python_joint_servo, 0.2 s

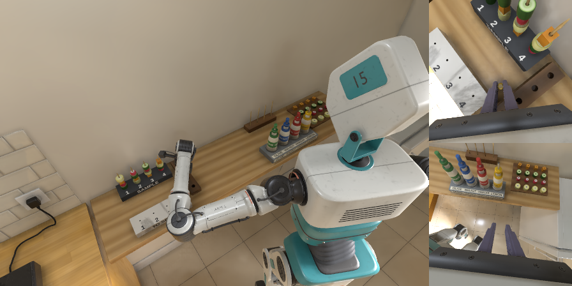R joints 137 72 -99 134 -68 89 -140, 348 -236 188, 34 15 -93, 41 -91 0, 27. L joints 124 105 -119 112 -112 97 -88, 307 586 -9, 2 26 -97, 100 -9 0, 15. Torso joints 360. Base. Camera -364 464 921, 70 -6 -71, -13 -99 -4
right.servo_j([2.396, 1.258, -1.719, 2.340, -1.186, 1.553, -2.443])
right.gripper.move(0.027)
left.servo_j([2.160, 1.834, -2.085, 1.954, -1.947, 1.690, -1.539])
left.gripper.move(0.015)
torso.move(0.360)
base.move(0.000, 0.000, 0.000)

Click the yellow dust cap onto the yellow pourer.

right.servo_j([2.395, 1.258, -1.720, 2.340, -1.186, 1.553, -2.444])
left.servo_j([2.166, 1.815, -2.037, 1.980, -1.916, 1.742, -1.539])
left.gripper.move(0.000)
